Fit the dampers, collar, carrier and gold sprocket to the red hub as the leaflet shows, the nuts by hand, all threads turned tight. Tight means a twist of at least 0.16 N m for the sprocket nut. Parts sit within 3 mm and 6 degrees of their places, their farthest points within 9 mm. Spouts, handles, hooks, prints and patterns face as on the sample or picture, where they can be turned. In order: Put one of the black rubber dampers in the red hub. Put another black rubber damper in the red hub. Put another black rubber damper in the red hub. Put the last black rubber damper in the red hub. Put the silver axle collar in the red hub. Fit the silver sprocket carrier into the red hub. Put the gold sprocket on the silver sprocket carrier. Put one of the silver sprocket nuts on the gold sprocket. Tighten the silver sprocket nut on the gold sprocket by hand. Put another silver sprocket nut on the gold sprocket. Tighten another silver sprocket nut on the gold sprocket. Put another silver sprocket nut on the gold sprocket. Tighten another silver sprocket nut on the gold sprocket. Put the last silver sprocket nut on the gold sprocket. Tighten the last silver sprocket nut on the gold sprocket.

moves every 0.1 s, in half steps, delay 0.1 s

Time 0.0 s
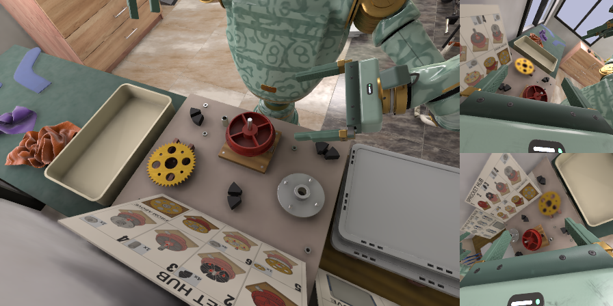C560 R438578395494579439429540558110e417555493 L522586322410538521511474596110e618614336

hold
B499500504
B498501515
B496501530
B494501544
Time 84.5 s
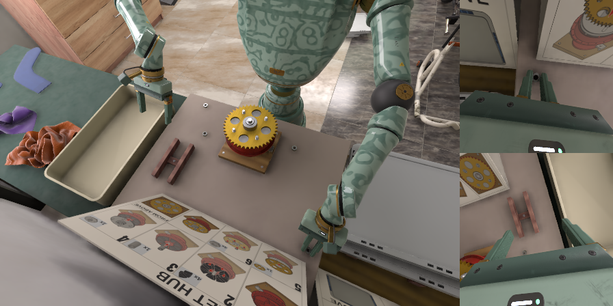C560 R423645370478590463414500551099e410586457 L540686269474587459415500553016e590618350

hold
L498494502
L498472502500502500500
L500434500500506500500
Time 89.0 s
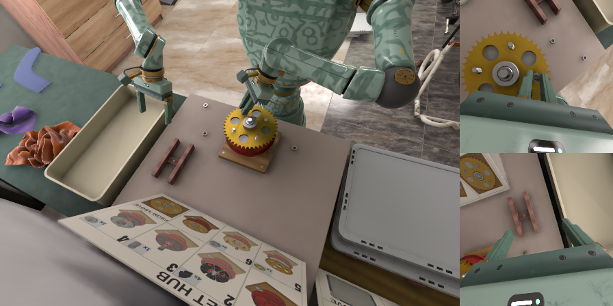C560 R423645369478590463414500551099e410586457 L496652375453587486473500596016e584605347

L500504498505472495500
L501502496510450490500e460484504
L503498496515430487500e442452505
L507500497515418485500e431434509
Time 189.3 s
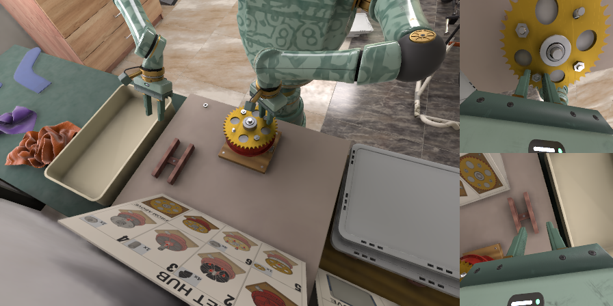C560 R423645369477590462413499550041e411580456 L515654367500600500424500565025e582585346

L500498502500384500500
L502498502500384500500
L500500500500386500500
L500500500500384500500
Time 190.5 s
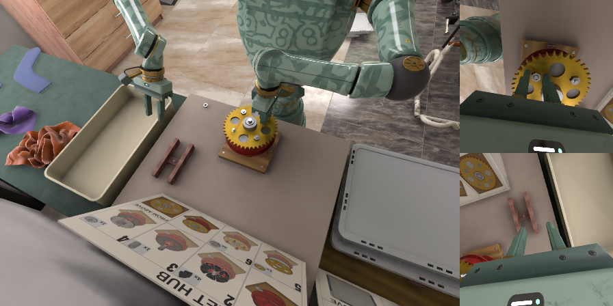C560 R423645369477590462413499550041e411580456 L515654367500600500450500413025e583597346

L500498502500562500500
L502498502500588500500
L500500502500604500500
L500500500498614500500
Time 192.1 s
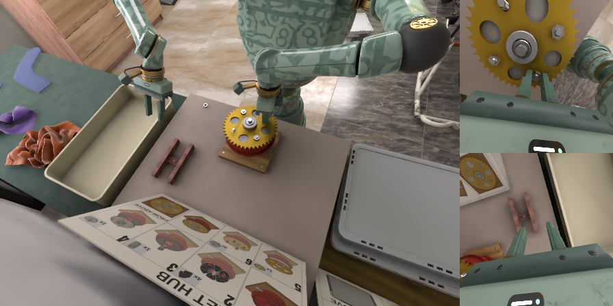C560 R423645369477590462413499550041e411580456 L515654367500600500555500583018e580576348

L500502502500616500500
L502502502500616500500
L502502502500612500500
L502502502500596500500
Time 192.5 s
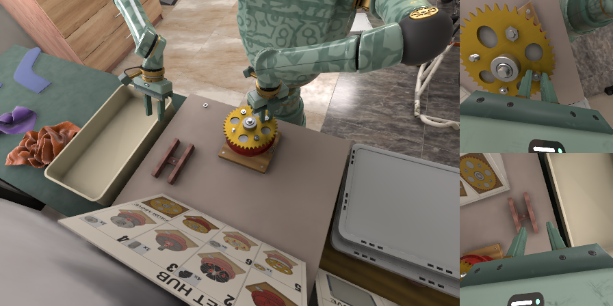C560 R423645369477590462413499550041e411580456 L515654367500600500599500513018e579572348

L502502502500570500510
L502502502500514500507
L502502502500458500500
L500498502500414500500
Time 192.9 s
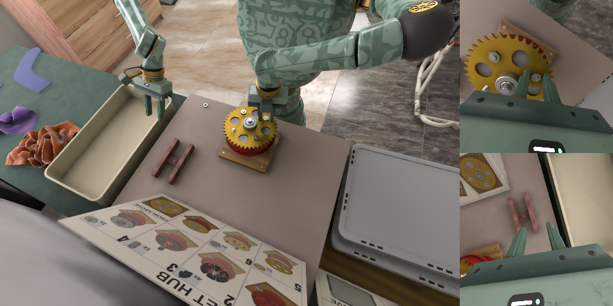C560 R423645369477590462413499550041e411580456 L515654367500600500600500492025e578572349

L500498502500394500500
L500498500500384500500
L502498500500382500500
L500498500500384500500
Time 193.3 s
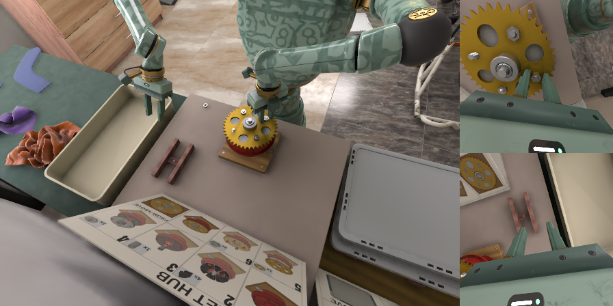C560 R423645369477590462413499550041e411580456 L515654367500600500576500565025e579575348

L502498500500384500500
L500498500498384500500
L500500502498384500500
L500498502500386502500
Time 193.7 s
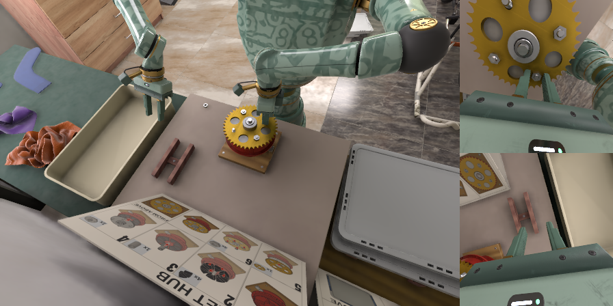C560 R423645369477590462413499550041e411580456 L515654367500600500489500599025e580579347

L502500502500384502500
L502500500500384500500
L500500500500384500500
L500498500500384500500
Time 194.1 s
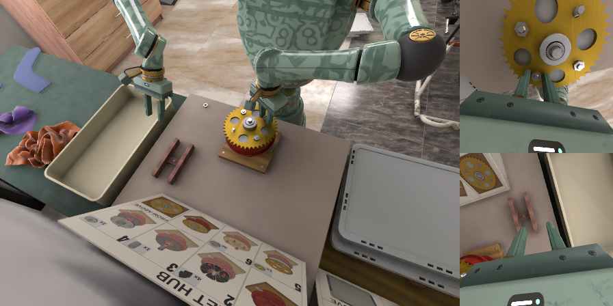C560 R423645369477590462413499550041e411580456 L515654367500600500424500565025e582585346

L500498502500384500500
L500500502500384500500
L500500502500384500500
L500500500500384500500
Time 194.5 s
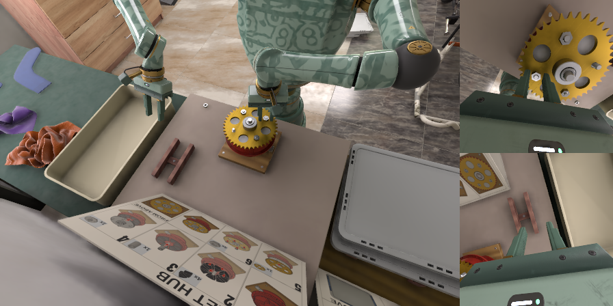C560 R423645369477590462413499550041e411580456 L515654367500600500404500473025e582590346

L500500500500390500500
L500500500500404500500
L500498500500432500475
L502498502500486500500
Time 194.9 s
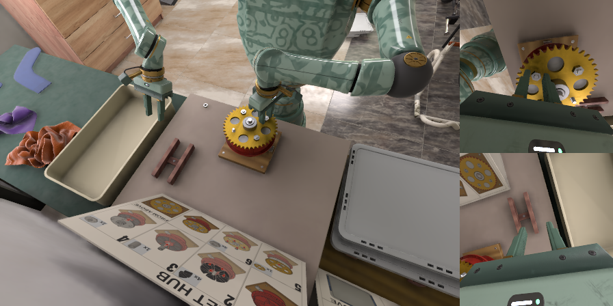C560 R423645369477590462413499550041e411580456 L515654367500600500440500420025e583596346

L502500502500544500500
L502500502500584500500
L502500500500606500500
L502500500498616500500
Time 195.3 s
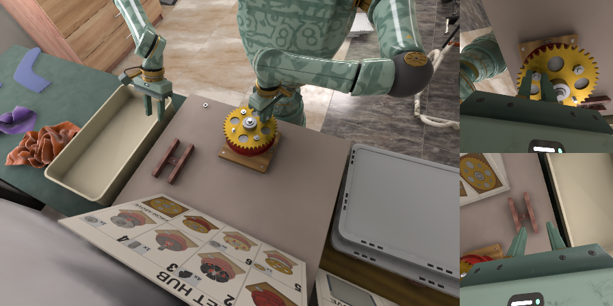C560 R423645369477590462413499550041e411580456 L515654367500600500415500448018e583592346

L500500500498616500500
L500502500500616500500
L500502500500616500500
L500502500500614500500
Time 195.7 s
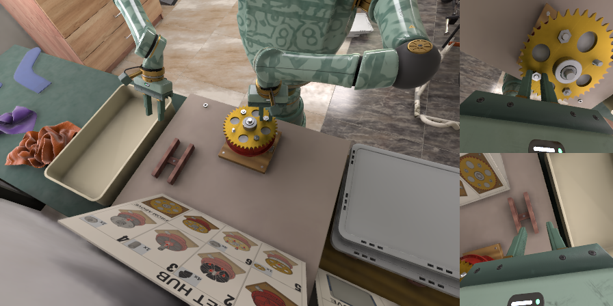C560 R423644370477590462413499550041e411580456 L515654367500600500405500531018e582585346

L500502500500616500500
L500502500500616500500
L500502500500616500500
L500502500498614500500
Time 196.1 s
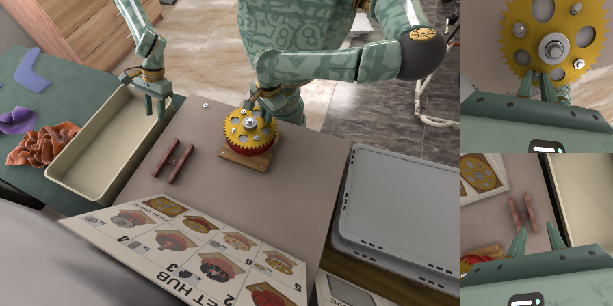C560 R423645369477590462413499550041e411580456 L515654367500600501462500592018e581580347

L500502502500616500500
L500502502500616500500
L500502502500618500500
L500502502500616500500
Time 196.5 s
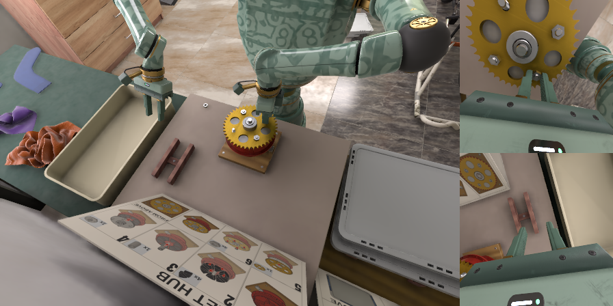C560 R423645369477590462413499550041e411580456 L515654367500600500546500589018e579576348

L500504502500616500500
L502504502500614500500
L502504502500612500500
L502504502500596500500
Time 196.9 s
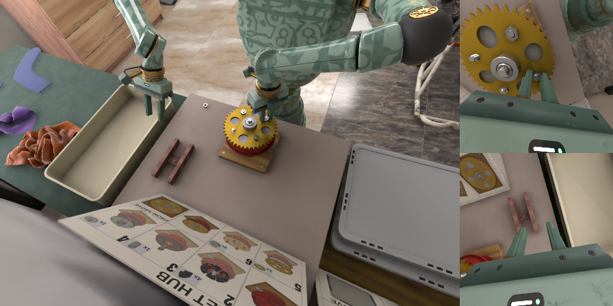C560 R423645369477590462413499550041e411580456 L515654367500600500599500512018e578572349

L502504502500574500500
L502504502500542498500
hold
L502504502500502500500
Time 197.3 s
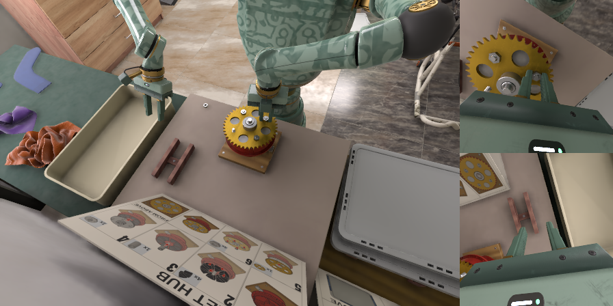C560 R423645369477590462413499550041e411580456 L514654367500600500597500478018e578571349

hold
hold
L500500500500500500500
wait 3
L502500502500470500510
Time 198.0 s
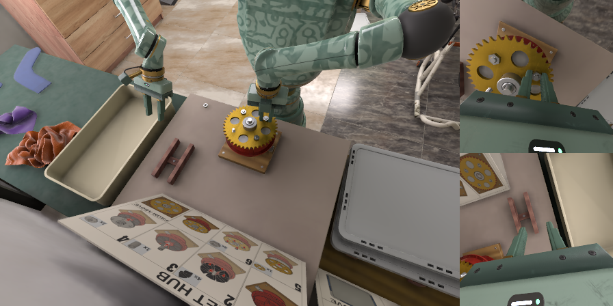C560 R423645370477590462413499550041e411580456 L514654367500600500597500477018e578571349

L502502502500440500508
L502502502500414500500
L502500502500398500500
L502498502500390500500
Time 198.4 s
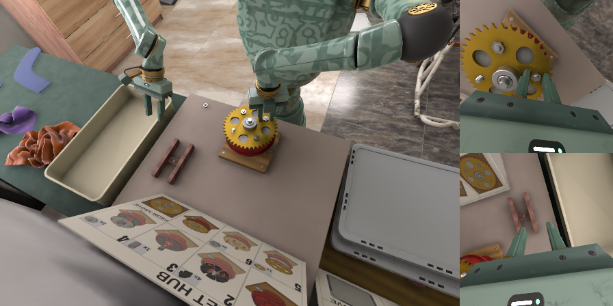C560 R423645369477590462413499550041e411580456 L515654367500600500597500526026e578573348

L500498500500390500500
L500498500500388502500
L500498500500388502500
L500498502500388500500
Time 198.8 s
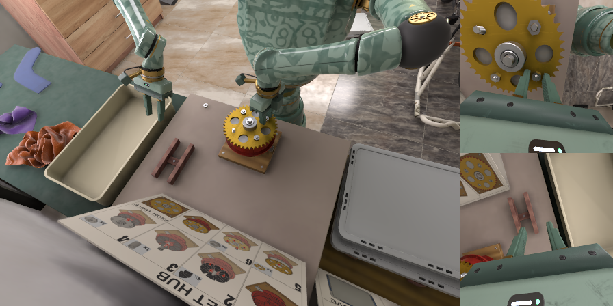C560 R423645369477590462413499550041e411580456 L515654367500600500546500589026e580577347

L502500502500390500500
L500500500498390500500
L500500502500388500500
L500498502500388500500
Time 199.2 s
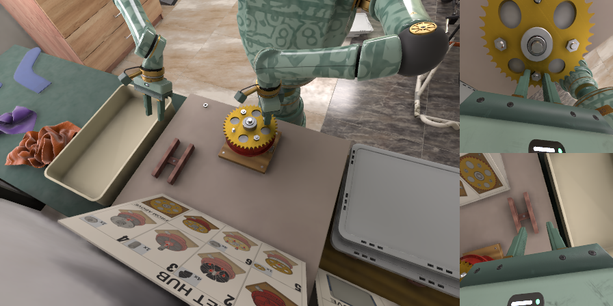C560 R423645369477590462413499550041e411580456 L515654367500600500465500594026e581581347

L502500500500390500500
L500498500500388500500
L500498500500388500500
L500500500498390500500
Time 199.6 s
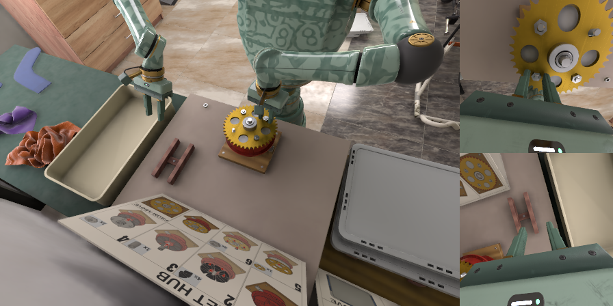C560 R423645369477590462413499550041e411580456 L515654367500600501407500537026e582586346

L502500502498388500500
L502500502500388500500
L500500502500392502500
L500500500500408500500
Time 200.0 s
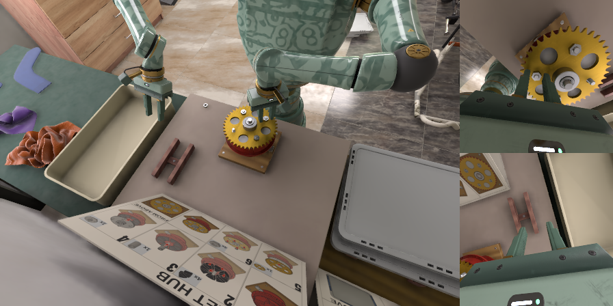C560 R423645369477590462413499550041e411580456 L515654367500600500410500456026e583592346

L500500500500434500474
L500498500500488500500
L502500502500542500500
L502500502500582500500
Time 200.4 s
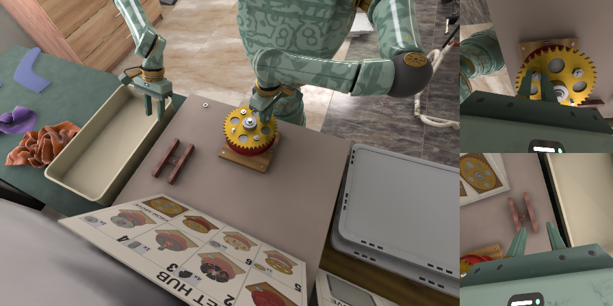C560 R423645369477590462413499550041e411580456 L515654367500600500427500432018e583593346

L502500502500602500500
L502500500500610500500
L500500500500612500500
L500500500500612500500
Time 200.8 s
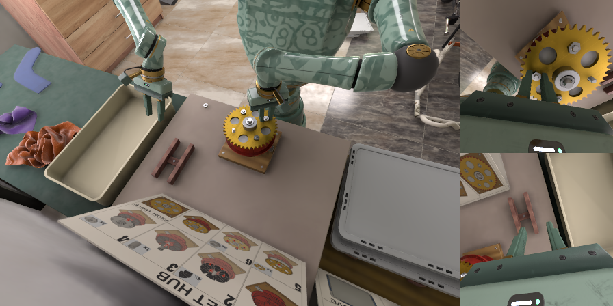C560 R423645369477590462413499550041e411580456 L515654367500600500401500511018e582587346

L500500500500610500500
L500500500498610500500
L500502500498612500500
L500502500500612500500
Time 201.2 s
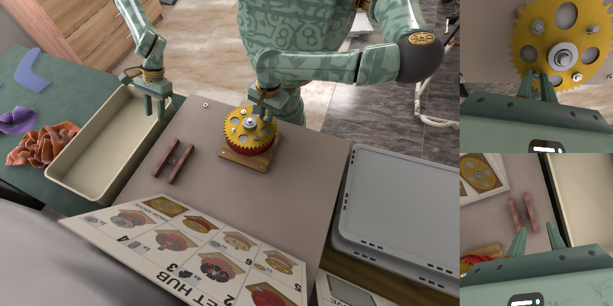C560 R423645369477590462413499550041e411580456 L515654367500600500433500574018e581582346

L500502502500612500500
L500502502500612500500
L500502502500612500500
L500502502500612500500
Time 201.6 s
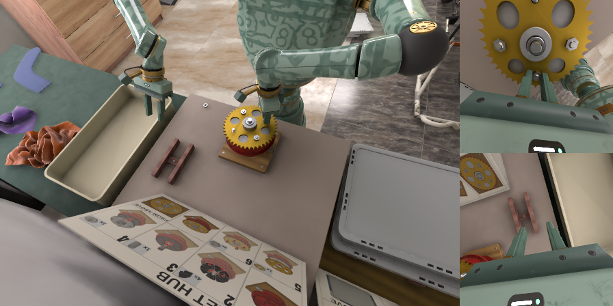C560 R423645369477590462413499550041e411580456 L515654367500600500520500598018e580578347

L500502502500614500500
L502502502500612500500
L502502502500612500500
L502502502500612500500
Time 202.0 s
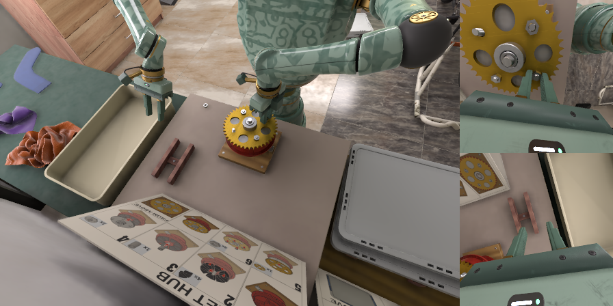C560 R423645369477590462413499550041e411580456 L515654367500600500587500550018e579574348

L502502502500608500500
L502502502500592500500
L502502502500568500510
L502502502500512500507
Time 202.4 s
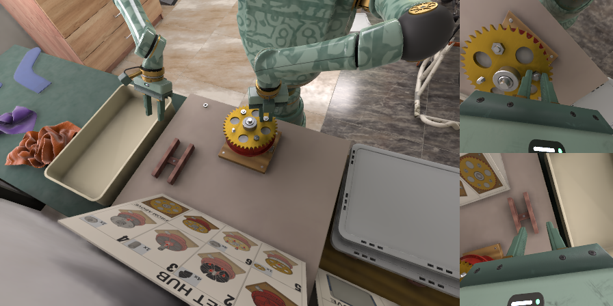C560 R423645369477590462413499550041e411580456 L515654367500600500599500490018e578571349

L502502502500456500500
L500498500500416500500
L500498500500394500500
L502498502500386500500
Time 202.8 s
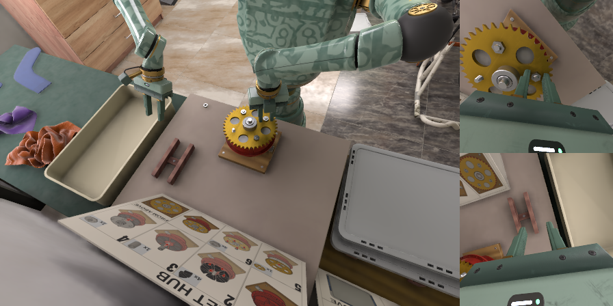C560 R423645369477590462413499550041e411580456 L515654367500600500596500527025e579573348

L502498502500384500500
L500498500500384500500
L500498500498384500500
L500498500498384500500
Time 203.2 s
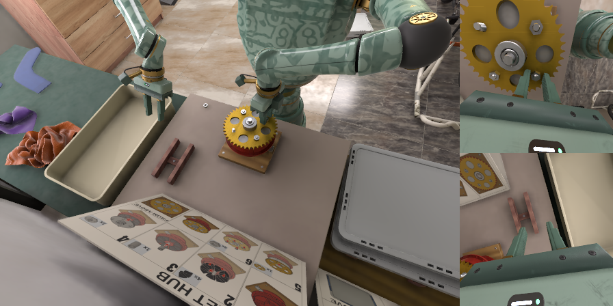C560 R423645369477590462413499550041e411580456 L515654367500600500531500595025e580577347

L500500502500386502500
L500500502500386502500
L502500502500386500500
L500498500500382500500
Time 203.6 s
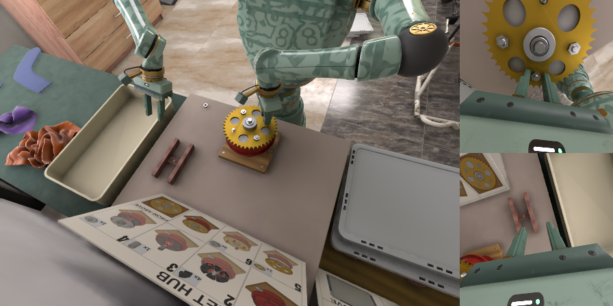C560 R423645369477590462413499550041e411580456 L515654367500600500449500586025e581582346

L500500500500384500500
L502500500500386500500
L500498500500384500500
L500498502500384500500
